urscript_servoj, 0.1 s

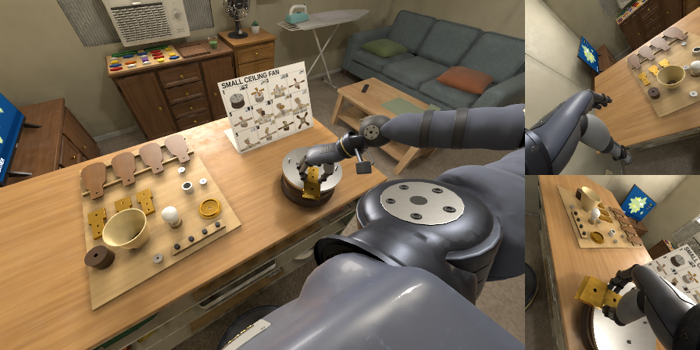R joints 63 116 -92 128 109 -30 -39, 307 -417 156, 0 1 -100, 84 54 1, 28, tips 14 26 124, 24 68 124, 5 69 125, -10 43 56, -22 42 51. L joints 70 93 -42 138 86 -82 47, 380 331 361, 0 0 -100, -100 0 0, 96, tips 15 12 123, 21 -106 124, 4 -106 125, -13 -107 122, -28 -104 102. Torso joints 796. Base. Head -40 50. Camera 109 -49 644, 49 -41 -77, -64 -77 0
servoj([1.1038, 2.0286, -1.5973, 2.2263, 1.9074, -0.5188, -0.6761]) # right
rq_move(180) # right
set_thumb([0.014, 0.026, 0.124]) # right
set_index([0.024, 0.068, 0.124]) # right
set_middle([0.005, 0.069, 0.125]) # right
set_ring([-0.010, 0.043, 0.056]) # right
set_little([-0.022, 0.042, 0.051]) # right
servoj([1.2273, 1.6266, -0.7281, 2.4137, 1.4928, -1.4393, 0.8138]) # left
rq_move(0) # left
set_thumb([0.015, 0.012, 0.123]) # left
set_index([0.021, -0.106, 0.124]) # left
set_middle([0.004, -0.106, 0.125]) # left
set_ring([-0.013, -0.107, 0.122]) # left
set_little([-0.028, -0.104, 0.102]) # left
set_torso([0.796])
set_base([0.000, 0.000, 0.0000])
set_head([-0.6954, 0.8805])

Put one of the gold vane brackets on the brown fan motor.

servoj([1.0934, 2.0266, -1.6033, 2.2304, 1.8846, -0.4936, -0.6588]) # right
rq_move(220) # right
set_thumb([0.017, 0.061, 0.111]) # right
set_index([0.022, 0.056, 0.122]) # right
set_middle([0.005, 0.048, 0.115]) # right
set_ring([-0.011, 0.042, 0.056]) # right
set_little([-0.021, 0.041, 0.051]) # right
set_base([0.000, 0.000, -0.0004])
set_head([-0.6943, 0.8799])
